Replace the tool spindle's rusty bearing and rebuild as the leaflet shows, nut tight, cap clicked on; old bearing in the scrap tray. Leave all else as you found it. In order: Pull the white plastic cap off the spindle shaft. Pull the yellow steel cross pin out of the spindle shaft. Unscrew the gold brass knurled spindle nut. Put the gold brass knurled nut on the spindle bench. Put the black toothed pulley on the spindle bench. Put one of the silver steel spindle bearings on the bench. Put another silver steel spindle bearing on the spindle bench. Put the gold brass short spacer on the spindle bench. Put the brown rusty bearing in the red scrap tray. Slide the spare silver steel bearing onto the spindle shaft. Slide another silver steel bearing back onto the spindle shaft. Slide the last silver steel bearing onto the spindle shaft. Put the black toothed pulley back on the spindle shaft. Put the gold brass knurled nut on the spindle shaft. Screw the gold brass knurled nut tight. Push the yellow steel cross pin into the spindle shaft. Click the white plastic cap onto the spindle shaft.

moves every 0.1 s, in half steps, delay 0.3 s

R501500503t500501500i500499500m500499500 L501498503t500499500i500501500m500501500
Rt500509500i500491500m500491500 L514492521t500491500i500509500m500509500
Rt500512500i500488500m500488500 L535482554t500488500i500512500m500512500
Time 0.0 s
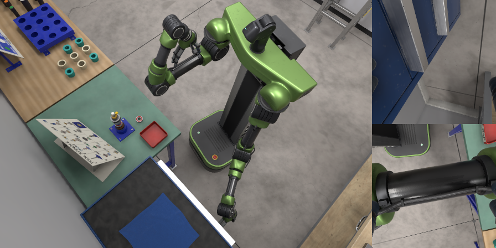C566 R510734454500600501414501449126t500425646i512574647m488574647e472759430 L576899259489588453584533543126t500575645i512426647m488426647e596834359

Rt500511500i500489500m500489500 L555474581t500489500i500511500m500511500
Rt500510499i500490499m500490499 L567470598t500489500i500511500m500511500
Rt500511500i500489500m500489500 L569468603t500489500i500511500m500511500
Rt500511500i500489500m500489500 L569468603t500489500i500511500m500511500
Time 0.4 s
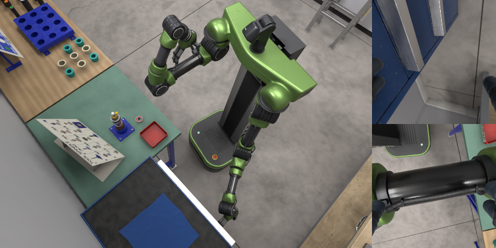C566 R510734454501600501414501449112t500435646i512564647m488564647e472759429 L579898264489588454584533543113t500566646i512436647m488436647e597835362

Rt500512500i500488500m500488500 L555474581t500489500i500511500m500511500
Rt500511500i500489500m500489500 L536484552t500489500i500511500m500511500
Rt500511500i500489500m500489500 Lt500489500i500511500m500511500
Rt500511500i500488500m500488500 Lt500489500i500512500m500512500
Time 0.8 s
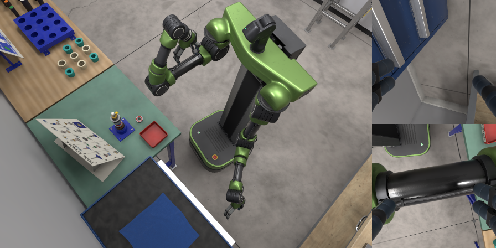C566 R510734454501600501414501449088t500447646i512552647m488552647e472759429 L590893280489588453584534543088t500553646i512448647m488448647e604839380

Rt500512500i500488500m500488500 Lt500489500i500512500m500512500
Rt500512500i500488500m500488500 Lt500488500i500512500m500512500
Rt500512500i500488500m500488500 Lt500488500i500512500m500512500
Rt500512500i500488500m500488500 Lt500498499i500502499m500502499
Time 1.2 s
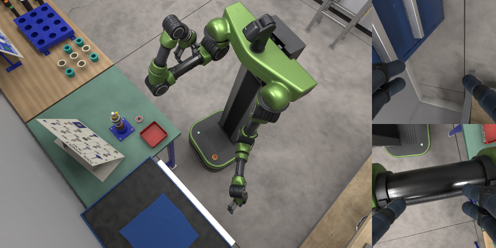C566 R510734454501600501414501449062t500460646i512539647m488539647e472759430 L593892284489588453584533543063t500541646i512461647m488461647e606839386

R503498505t500506499i500495499m500495499 L501498503t500488497i500510498m500510498
R504498506t500518494i500486496m500486496 Lt500495500i500505500m500505500
Rt500505499i500496499m500496499 Lt500487497i500510498m500510498
Rt500515495i500488497m500488497 Lt500477492i500518495m500518495
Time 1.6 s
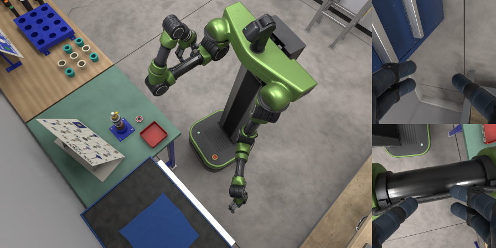C566 R510734454501600501414501449034t500474646i512525647m488525647e472759429 L593892284489588454584533543042t500530646i512471647m488471647e606839386

Rt500495503i500503502m500503502 L502498501t500502501i500499501m500499501
Li500495502m500495502
Rt500491503
hold
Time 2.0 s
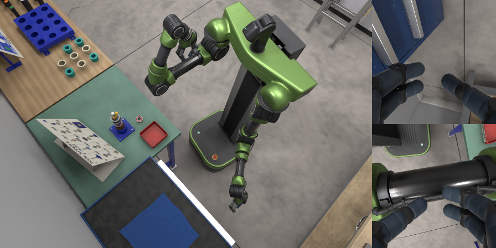C566 R511734455501600501414501449013t500486642i512516645m488516645e472759430 L593892285489588454584533543011t500512641i512485644m488485644e606839387

L501498503
R501494503 L501494503
R501488503e499490502 L501486503e500488500
R501478503e499480502 L501476503e500476500
R501468503e499470502 L500466500e501464498
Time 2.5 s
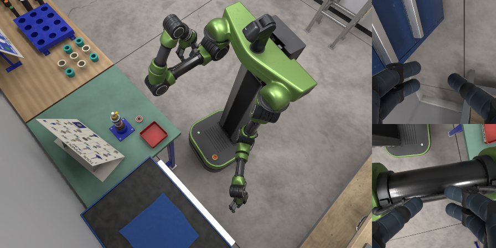C566 R511734455501600501414501449026t500478645i512521647m488521647e472758430 L593892284489588453584533543031t500525646i512476647m488476647e606839387

R501458503e499460502 L502458501e501456498
R501448503e499450502 L500448500e501450498
R501438503e498440499 L501438503e500446500
R501434503e498434499 L499432502e500444500
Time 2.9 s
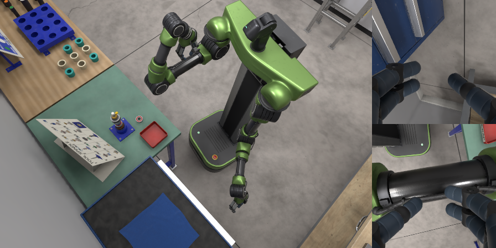C566 R511731455501600501414501449026t500478645i512521647m488521647e472755430 L593889285489588453584533543032t500525646i512476647m488476647e606836387

R503434503e498436499 L501432503e500444500
R503440503e500442500 L501438503e501444498
R501444503e500446500 L502442501e501444498
R501444503e499448502 L502444501e501444498
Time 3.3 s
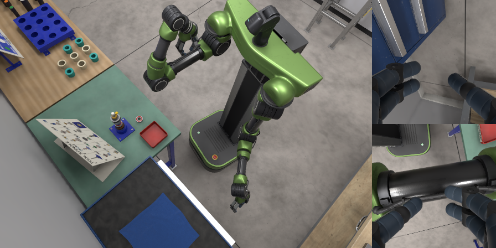C566 R511723455501600501414501449026t500478645i512521647m488521647e472746430 L593881284489588453584533543032t500525646i512476647m488476647e606828387

R501444503e499446502 L500442500e501444498
R501442503e500444500 L499442502e501444498
R501444503e500446500 L501444503e500444500
R501442503e500444500 L501442503e500444500
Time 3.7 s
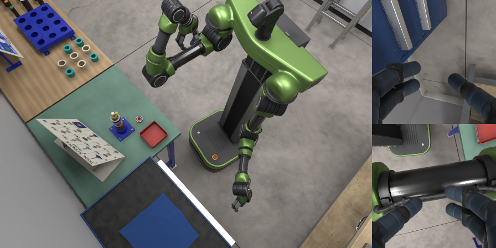C566 R511712455501600501414501449026t500478645i512521647m488521647e472737430 L593870285489588453584533543032t500525646i512476647m488476647e606819387

R501444503e500446500 L501444503e500444500
R503446503e500448500 L502444501e501444498
R503444503e500446500 L502442501e501444498
R503444503e500448500 L502444501e501444498
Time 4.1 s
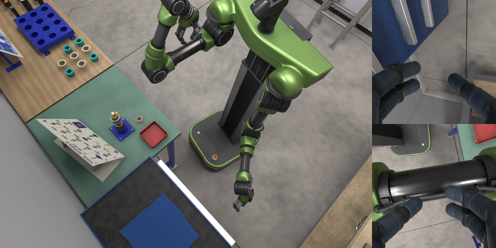C566 R511702455501600501414501449026t500478645i512521647m488521647e472727430 L593860285489588453584533543032t500525646i512476647m488476647e606810387

R501442503e499444502 L499442502e501444498
R501444503e499446502 L499444502e500444500
R501442503e499446502 L499442502e501444498
R501446503e500448500 L501444503e500444500
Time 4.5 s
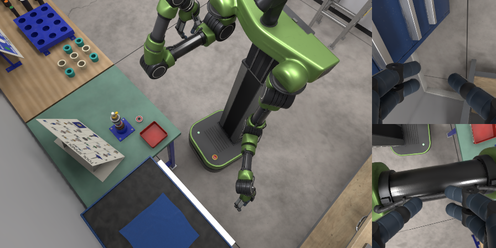C566 R511693455501600501414501449026t500478645i512521647m488521647e472718430 L593851284489588453584533543032t500525646i512476647m488476647e606800387

R501444503e500446500 L502442501e500444500
R501444503e500446500 L502442501e501444498
R503442503e500446500 L502442501e501444498
R503444503e499446502 L501444503e500444500
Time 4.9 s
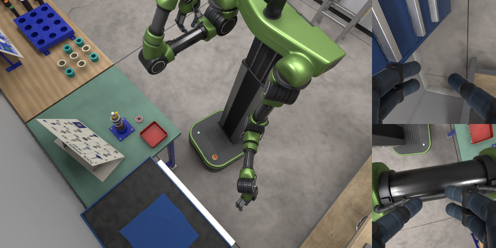C566 R511685455501600501414501449026t500478645i512521647m488521647e472709430 L593843285489588453584533543032t500525646i512476647m488476647e606791387

R503444503e499446502 L501442503e500444500
R501444503e499446502 L501442503e500444500
R501444503e499446502 L501442503e501444498
R501444503e499448502 L501444503e501444498
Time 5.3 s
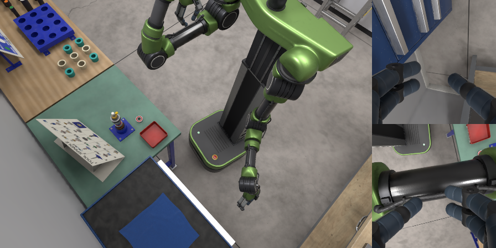C566 R511675455501600501414501449026t500478645i512521647m488521647e472700430 L593833284489588453584533543032t500525646i512476647m488476647e606782387

R501444503e500448500 L501444503e501444498
R503446503e500448500 L502444501e501444498
R503450503e499452502 L502448501e501444498
R503456503e501460503 L502456501e501444498
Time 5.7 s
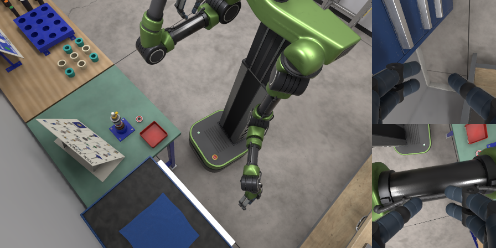C566 R511667455501600501414501449026t500478645i512521647m488521647e472691430 L593825285489588453584533543032t500525646i512476647m488476647e606773387

R501466503e501468503 L501464503e500454500
R501476504 L501476503e500470500
R501486504 L499486502
hold
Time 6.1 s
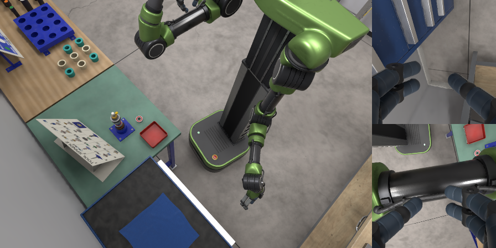C566 R511658455501600501414501449026t500478645i512521647m488521647e472683430 L593816284489588454584533543032t500525646i512476647m488476647e606764387

hold
hold
R503498503
hold
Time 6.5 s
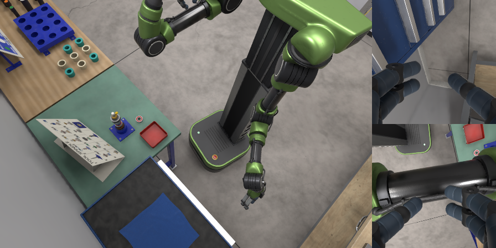C566 R511655455501600501414501449026t500478645i512521647m488521647e472680430 L593813285489588454584533543032t500525646i512476647m488476647e606760387

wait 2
R503500503501500498500
R505500504502502494500
R507502504503504491500
R511504506506506487500
R513506506508506482500
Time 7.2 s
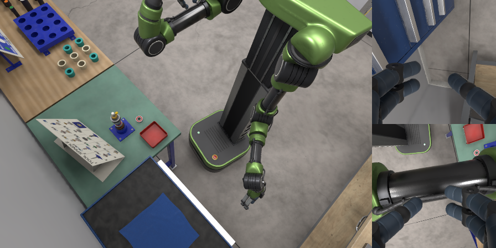C566 R511655455501600501414501449026t500478645i512521647m488521647e472680430 L593813284489588453584533543032t500525646i512476647m488476647e606760387

R516506508509508478500
R519504506511510472500
R520504504513512466500
R522502503515514461500
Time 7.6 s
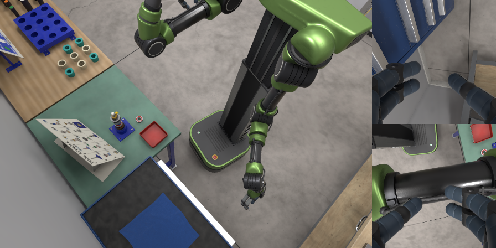C566 R512656455507600504413508451026t500478645i512521647m488521647e472683431 L593813284489588454584533543032t500525646i512476647m488476647e606760387

R522502503516514457500
R523498499518516453500
R522494497519518449500
R521490492519522443500
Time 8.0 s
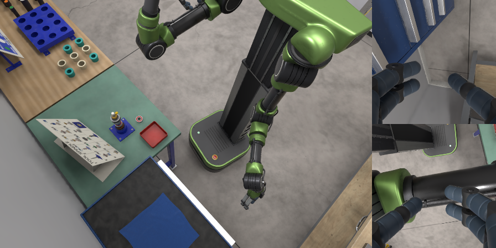C566 R515656456522597509413524457026t500478645i512521647m488521647e472691434 L593813284489588454584533543032t500525646i512476647m488476647e606760387

R517486487520524439500
R510482482519526435500
R504480476521528431500
R493478470519530428500
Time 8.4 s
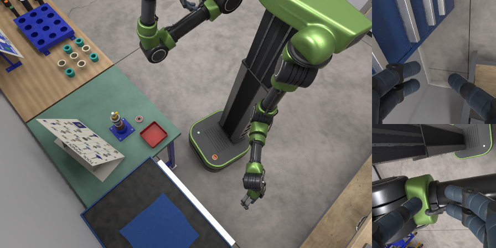C566 R519655455552584515421554470026t500478645i512521647m488521647e474703440 L593813284489588454584533543032t500525646i512476647m488476647e606760387

R481476462521534425500
R468478458519536422500
R452482453519540418500
R435488449519542416500
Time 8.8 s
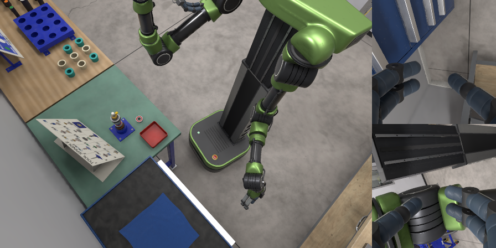C566 R521652451581557513444582489026t500478645i512521647m488521647e479719448 L593813284489588454584533543032t500525646i512476647m488476647e606760387

R416498447518546413500
R399512448518548413500
R383530451519552411500
R371548455519554411500
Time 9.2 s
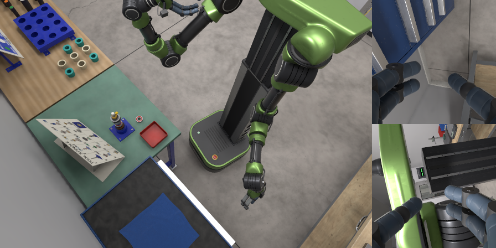C566 R516648444598521500480598505026t500478645i512521647m488521647e489735458 L593813284489588454584533543032t500525646i512476647m488476647e606760387

R359572462519558410500
R351596474519560410500
R348624488519562410500
R352650502521564410500
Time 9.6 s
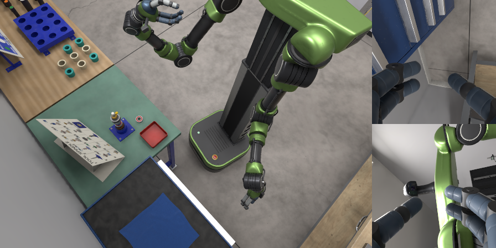C566 R496650433590468469537592513026t500478645i512521647m488521647e506749469 L593813284489588454584533543032t500525646i512476647m488476647e606760387

R358678516522566408500
R367704532522568408500
R374720536523572406500
R384710525523570413500
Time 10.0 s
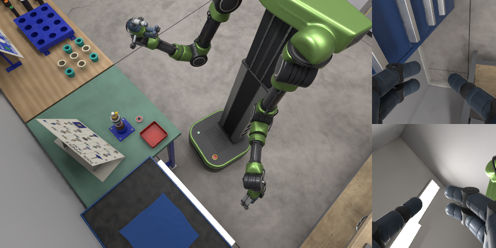C566 R473664429555439443576565504026t500478645i512521647m488521647e529758478 L593813285489588453584533543032t500525646i512476647m488476647e606760387

R396682503524562422500
R409654476525552430500
R425644454530542434500
R445650438537532432500
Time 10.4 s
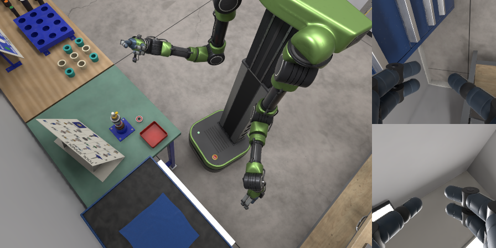C566 R447700434487435425594515470026t500478645i512521647m488521647e553760482 L593813285489588453584533543032t500525646i512476647m488476647e606760386

R469660429542520432500
R497668421550510430500
R519662418559502435500
R529640417573496446500
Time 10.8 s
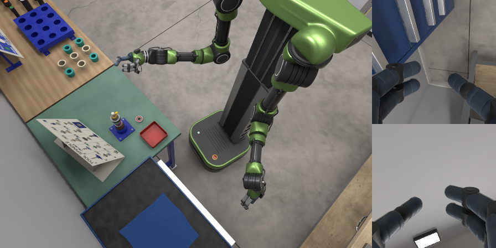C566 R432726429446460426583487447026t500478645i512521647m488521647e558760484 L593813284489588454584533543032t500525646i512476647m488476647e606760386

R526604420585490461500
R517566428593484474500
R509536435592480484500
R506522443587476486500
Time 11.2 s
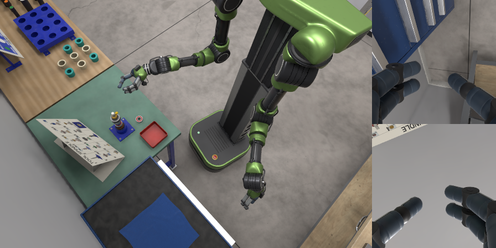C566 R432753416436505423574476437026t500478645i512521647m488521647e556760485 L593813285489588453584533543032t500525646i512476647m488476647e606760386

R508518450578472486500
R515514454573468484500
R523510457567464482500 L503498503
R530506461563462481500
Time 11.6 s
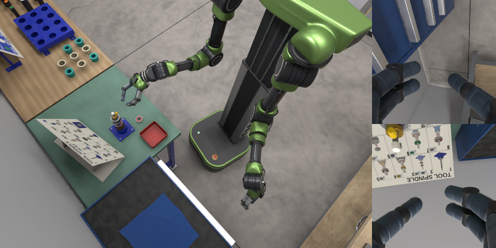C566 R434763405445546430577496437026t500478645i512521647m488521647e545760479 L593813284489588454584533543032t500525646i512476647m488476647e606760386

R533500464557462481500
R535496470554462482500
R536490474549462485500
R537484478545462485500
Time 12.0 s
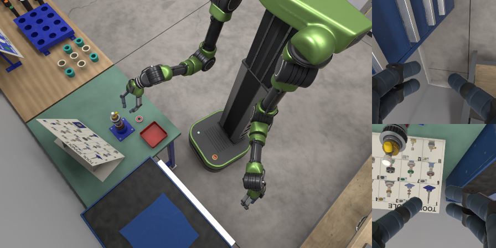C566 R437767397464578449589512456026t500478645i512521647m488521647e534758469 L593813284489588453584533543032t500525646i512476647m488476647e606760387

R533480482540462486500
R533478483538464487500
R530478487533466488500
R528476490531470489500
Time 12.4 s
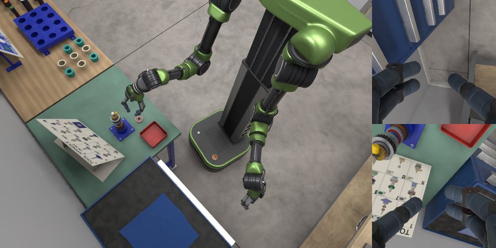C566 R443766392481593468597513480026t500478645i512521647m488521647e526755460 L593813284489588454584533543032t500525646i512476647m488476647e606760387

R525476494527472490500
R523476495522476490500
R518480496519478494500
R516482497515482494500
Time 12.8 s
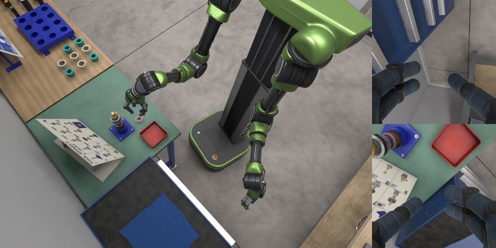C566 R448763390493599485600507501026t500478645i512521647m488521647e522751453 L593813284489588454584533543032t500525646i512476647m488476647e606760387

R513488498512486496500
R509490499508490496500
hold
hold
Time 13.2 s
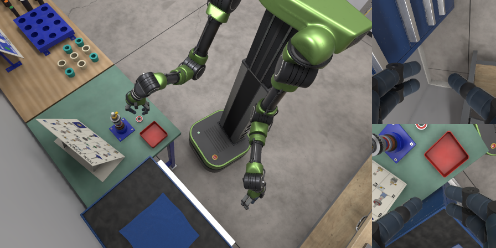C566 R452760389498600497599502515026t500478645i512521647m488521647e519749449 L593813284489588454584533543032t500525646i512476647m488476647e606760387

hold
hold
R491534497 L487492513496516499500
R482572492 L474486523495530496500
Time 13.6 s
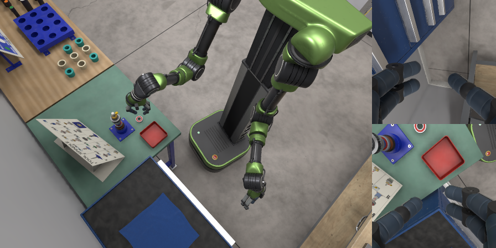C566 R453759389500600500598500519026t500478645i512521647m488521647e519748447 L593813284489588454584533543032t500525646i512476647m488476647e606760387

R476606490 L460482531493542496500
R478610491 L455478536492546493500
R485582495 L451478539492548493500
L449478540492550493500
L444478541491550495500
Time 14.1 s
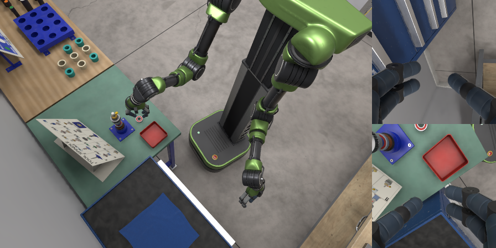C566 R451766388500600500598500519026t500478645i512521647m488521647e519749448 L591812286486587453588533534032t500525646i512476647m488476647e607760390

R501504503 L441480544489548494500
L439478545489548494500
L436478546490548492500
L433478550490548492500
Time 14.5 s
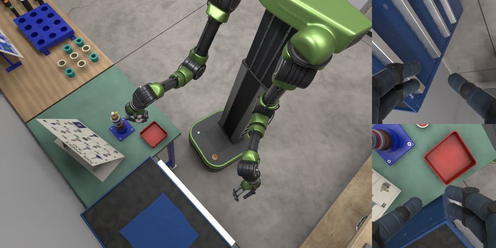C566 R448778386500600500598500519026t500478645i512521647m488521647e520750450 L581808293475586455595530504032t500525646i512476647m488476647e610760397

L431478551490548492500
L430478553490548492500
L427476554490548492500
L425478555489548494500
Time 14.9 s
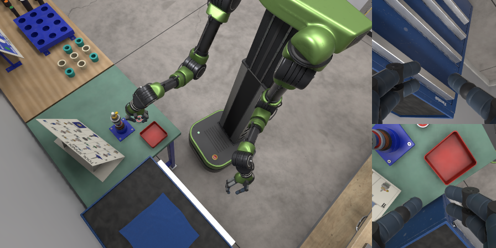C566 R448778386500600500598500519026t500478645i512521647m488521647e521750450 L570805300467585458594525477032t500525646i512476647m488476647e615759403

L422476557487548494500
L422478558487548494500
L419476562487548494500
L419476562487548494500
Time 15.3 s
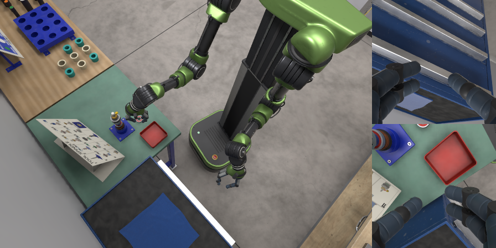C566 R448778386500600500598500519026t500478645i512521647m488521647e521750450 L560802308461584462587519455032t500525646i512476647m488476647e620758404

L416476563487548494500
L416476563485548493500
L414474564485546493500
L412474563484546492500
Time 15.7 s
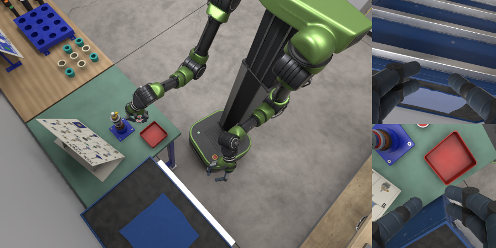C566 R448778386500600500598500519026t500478645i512521647m488521647e521750450 L545798318455583468570511429032t500525646i512476647m488476647e625757402

L411474565484546492500
L411474565483548494500
L410474567483548494500
L410474567483546494500
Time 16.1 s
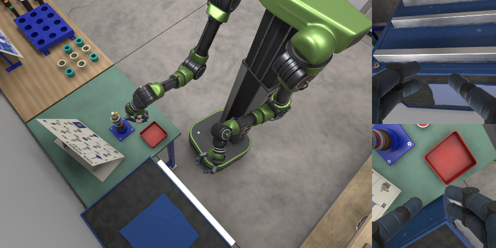C566 R448778386500600500598500519026t500478645i512521647m488521647e521750450 L532794327452583473552503415032t500525646i512476647m488476647e626758397

L408472567483546494500
L408472567482546496500
L407472566482546496500
L407472566480546496500
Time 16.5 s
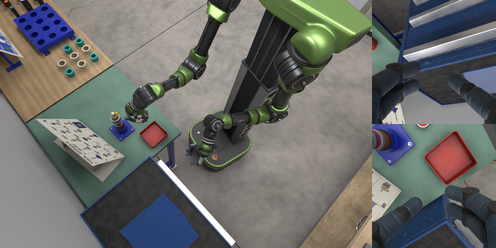C566 R448778386500600500598500519026t500478645i512521647m488521647e521750450 L516790339448583478525491404032t500525646i512476647m488476647e622759392

L412472563480542498500
L436478546485532499500
L466488527
hold
